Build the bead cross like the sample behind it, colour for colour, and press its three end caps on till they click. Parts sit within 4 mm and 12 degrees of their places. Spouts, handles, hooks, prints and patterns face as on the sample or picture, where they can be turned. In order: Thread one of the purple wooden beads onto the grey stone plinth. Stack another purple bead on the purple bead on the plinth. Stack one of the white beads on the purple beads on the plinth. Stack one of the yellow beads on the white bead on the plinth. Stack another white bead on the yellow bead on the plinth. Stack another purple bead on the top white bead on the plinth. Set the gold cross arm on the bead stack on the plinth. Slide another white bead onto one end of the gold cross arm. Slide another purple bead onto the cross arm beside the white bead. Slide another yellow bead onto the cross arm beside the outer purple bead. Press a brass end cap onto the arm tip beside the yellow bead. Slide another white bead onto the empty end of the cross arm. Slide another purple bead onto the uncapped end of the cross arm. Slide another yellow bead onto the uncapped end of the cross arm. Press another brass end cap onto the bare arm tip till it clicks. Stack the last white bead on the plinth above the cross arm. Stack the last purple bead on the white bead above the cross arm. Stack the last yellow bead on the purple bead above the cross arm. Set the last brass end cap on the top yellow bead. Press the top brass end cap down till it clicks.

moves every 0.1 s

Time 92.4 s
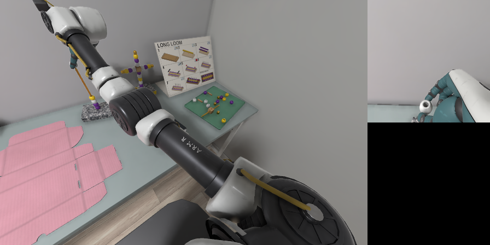C548 R395569373445581479465500594010t515528624i515564625m507543568r490541560l478540554e477560301 E465541

R500516498
R500521498
R500528498
R500536498
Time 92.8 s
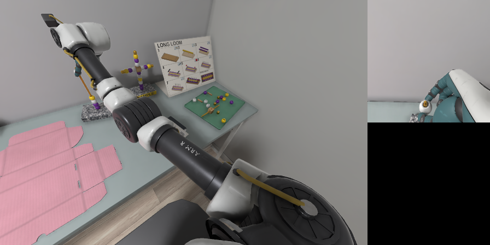C548 R395579373445581479465500594010t515528624i515563625m507543568r490541560l478540554e477567300 E465541

R500539498
R501539498
R501535498
R500532498
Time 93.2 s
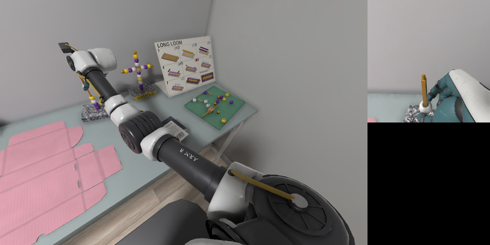C549 R395596373445581479465500594010t515528624i515563625m507543568r490541560l478540554e478577298 E465541

R500525498
R500517498
R501507499
hold
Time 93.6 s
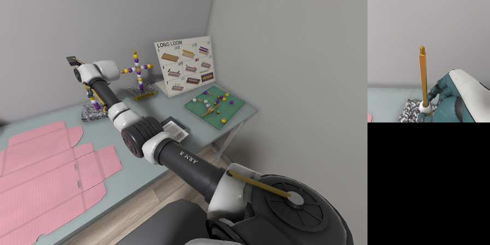C548 R395605373445581479465500594010t515528624i515563625m507543568r490541560l478540554e479581297 E465541

hold
R500498498
Rt500503499i501497499
Rt500501500i500499500
